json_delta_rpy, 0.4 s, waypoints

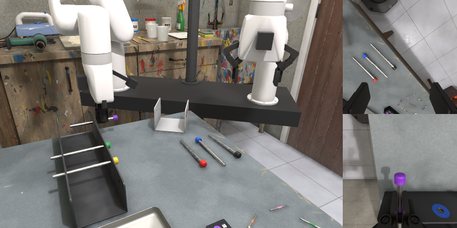R 518 -174 73, 2 -2 -100, 79 62 0, 7. L 479 236 197, 0 0 -100, 0 100 0, 89. Camera 1122 154 389, -88 -18 -43, -21 98 1

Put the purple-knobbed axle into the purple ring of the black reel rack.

{"right": {"position": {"x": 4.6, "y": -6.0, "z": 0.0}, "rotation": {"roll": 0.1, "pitch": 0.0, "yaw": 0.0}, "grip": 0.00}, "left": {"position": {"x": 0.1, "y": 0.1, "z": 0.0}}}
